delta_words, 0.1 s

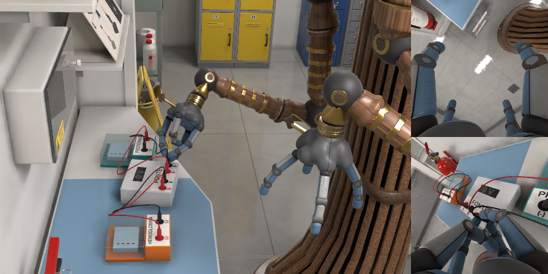R -85 1014 1573, -41 60 -68, 28 80 54, 0, tips 0 34 122, 12 0 179, 1 37 179, -9 0 177. L 275 809 1086, -10 99 3, 6 -2 100, 195, tips 0 110 179, 110 0 179, 0 -110 179, -110 0 179. Base. Camera 1127, 2 52 86, 100 -3 0

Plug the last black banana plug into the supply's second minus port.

R right 1 down 1 away 4 tipaway 1 tipright 2t500500500i487500492m500501500r513500492 L right 0 tipaway 0 B500500500
